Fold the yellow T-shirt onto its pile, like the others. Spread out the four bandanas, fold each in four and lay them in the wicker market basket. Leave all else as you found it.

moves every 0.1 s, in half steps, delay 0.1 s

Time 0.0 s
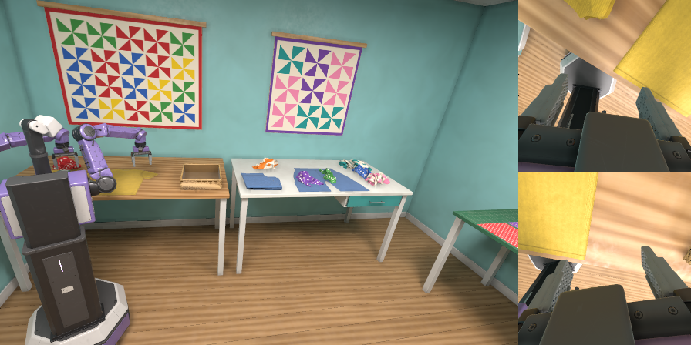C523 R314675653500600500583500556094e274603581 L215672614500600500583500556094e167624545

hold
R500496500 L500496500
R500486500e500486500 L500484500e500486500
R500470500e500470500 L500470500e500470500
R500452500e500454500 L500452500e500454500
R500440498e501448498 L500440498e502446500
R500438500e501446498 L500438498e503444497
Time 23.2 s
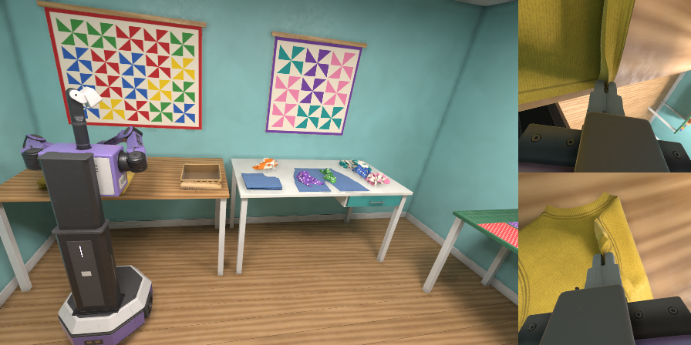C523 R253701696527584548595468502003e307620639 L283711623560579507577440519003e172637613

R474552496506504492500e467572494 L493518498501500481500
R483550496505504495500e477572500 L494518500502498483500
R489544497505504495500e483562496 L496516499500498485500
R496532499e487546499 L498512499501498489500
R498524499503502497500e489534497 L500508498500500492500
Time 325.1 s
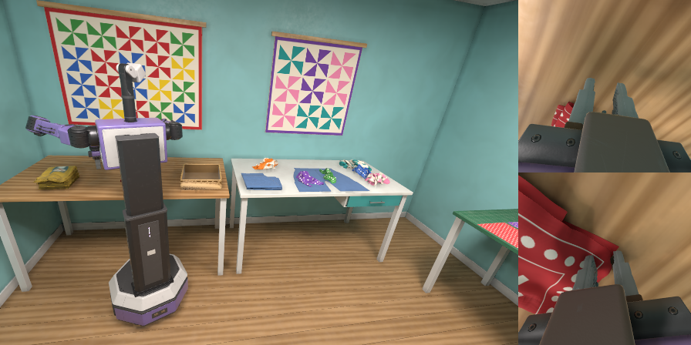C523 R266716703500600500417500556025e337616703 L231692664500600500449500586027e204601593

R500506500
R500508500
R500508498
R500508498
R500508498
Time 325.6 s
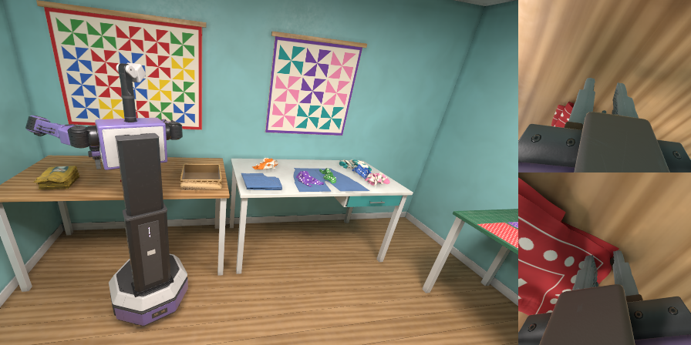C523 R266717703500600500417500556025e336616702 L231692664500600500449500586027e204601593

R502508500500500500496
L498500500
R504506499500500502493
R503506497
R505506497500500500497
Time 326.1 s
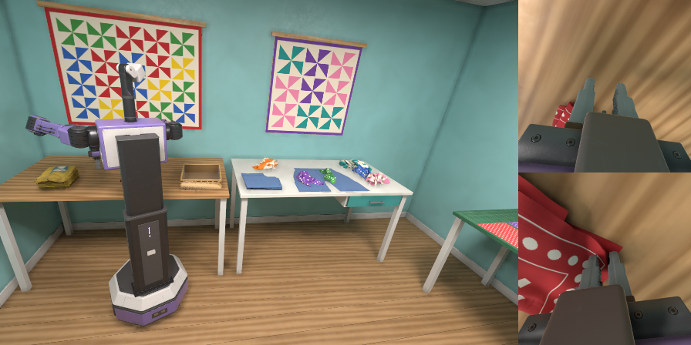C523 R266717703500600500417500556014e337616702 L231692664500600500449500586027e204601593

R505506497500500500500
R505506497500500500494
R509506496500500500494
R509506496
R509506496
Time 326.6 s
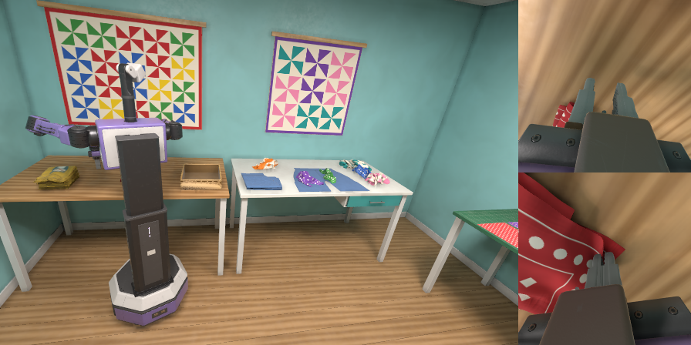C523 R267717702500600500417499556003e337616703 L231692664500600500449500586027e204601593

hold
R504508499
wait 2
R504498501
R506492500500498498500
R511482501500496500500
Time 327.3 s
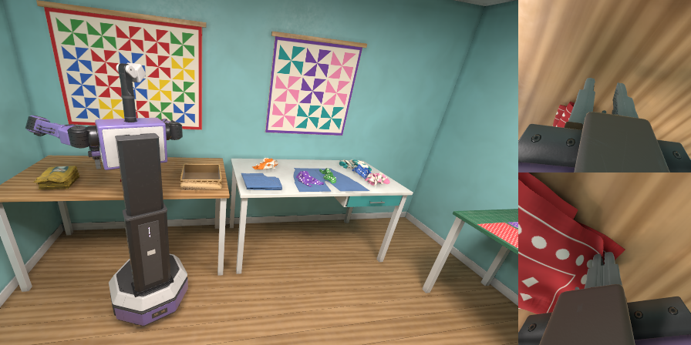C523 R268717702500600500417500556003e338615703 L231692664500600500449500586027e204601593

R513470503498494500500
R519458503498488500500
R524452504498484499500
R528450505500476498500
R533450508500472500500
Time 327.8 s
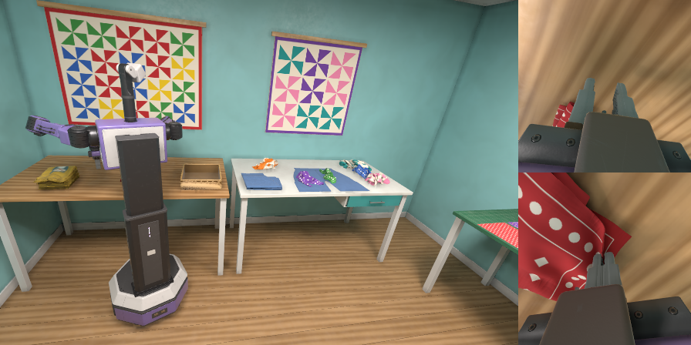C523 R272709703500600500413500549003e343608707 L231692664500600500449500586027e204601593

R537454507500468500500
R539458507500468500500
R536466505500472498500
R528474505500478500500
R517486504
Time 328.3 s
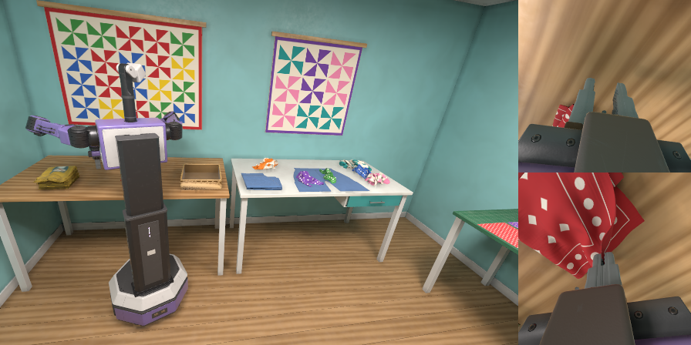C523 R279701704500600500405500530002e350602710 L231692664500600500449500586027e204601593

hold
hold
R500500500500500498500
hold
hold
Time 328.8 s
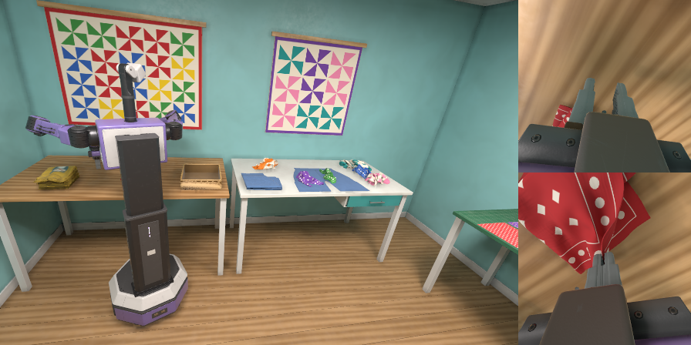C523 R281699704500600500403500525002e352600710 L231692664500600500449500586027e204601593

hold
hold
R511494503500492500500 L504500509500496500500
R524486506500486500500 L507502519500494500500
R544478510500474500500 L514506531500488500500
R557474512500468500500 L521508540500486500500
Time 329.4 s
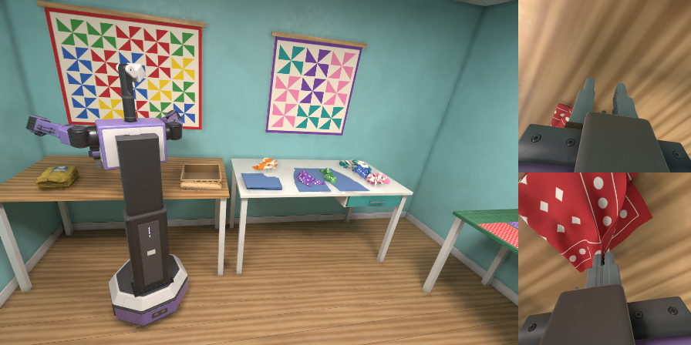C523 R282698705500600500402501521002e354599711 L231692666500600500447500585027e204601594

R566474514500462500500 L526510547500484500500
R566478516500462500500 L527512549500484500500
R566482514500460500500 L529516550500482500500
R564486515500460500500 L531518550500482500500
R563492513502460501500 L536520551502482501500
